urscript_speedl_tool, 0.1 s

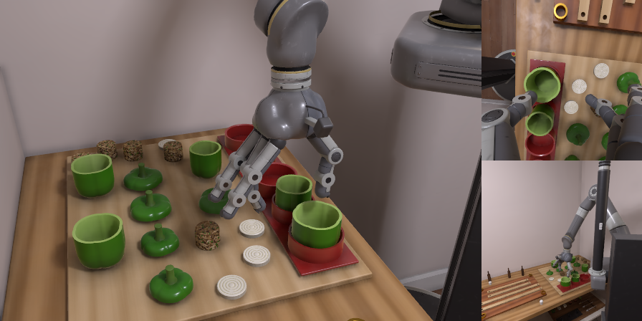R 78 437 653, 3 99 -14, -93 -2 -36, 91, tips 0 -58 176, 30 119 162, 0 56 178, -30 119 162. Base. Camera 569, 0 50 87, 100 1 0

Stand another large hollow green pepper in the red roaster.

speedl(in_tool([-0.069, 0.227, -0.009, 0.00, 0.00, 0.00]), a=5)
rq_move(102)
set_thumb([0.000, 0.000, 0.000])
set_index([0.000, 0.000, 0.000])
set_middle([0.000, 0.000, 0.000])
set_ring([0.000, 0.000, 0.000])
set_base([0.000, 0.000, 0.00])
